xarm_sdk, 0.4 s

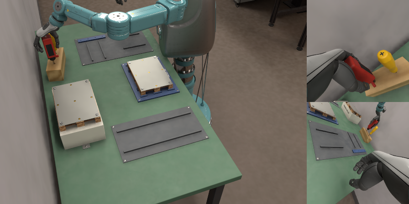R 391 -199 123, 0 0 -100, 52 85 0, 26, tips 15 26 124, 24 67 126, 6 67 125. L 647 371 164, 1 -1 -100, -91 -42 0, 58, tips 16 -10 125, 24 -84 126, 6 -83 126. Base. Camera 38 1546 1016, 7 -71 -70, -100 -10 0
right.set_servo_cartesian([390.8, -198.8, 123.4, -179.9, 0.1, 148.4])
right.set_gripper_position(233)
right.move_thumb(15.3, 26.1, 124.3)
right.move_index(23.8, 67.5, 125.6)
right.move_middle(6.2, 67.5, 125.0)
left.set_servo_cartesian([646.8, 371.4, 164.1, -179.7, -0.5, -65.1])
left.set_gripper_position(516)
left.move_thumb(15.7, -9.9, 124.6)
left.move_index(24.4, -83.9, 125.6)
left.move_middle(6.4, -82.6, 126.0)
base.move(0.0, 0.0, 0.0)

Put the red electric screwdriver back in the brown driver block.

right.set_servo_cartesian([390.7, -198.8, 123.6, -179.9, 0.1, 148.4])
right.set_gripper_position(238)
right.move_thumb(15.0, 25.6, 124.3)
right.move_index(23.8, 67.6, 125.6)
left.set_servo_cartesian([647.0, 370.7, 220.7, -179.7, -0.5, -65.1])
left.set_gripper_position(609)
left.move_thumb(15.8, -5.5, 124.5)
left.move_index(23.4, -88.4, 125.6)
left.move_middle(6.4, -88.5, 125.0)
base.move(-0.3, -0.1, 0.0)
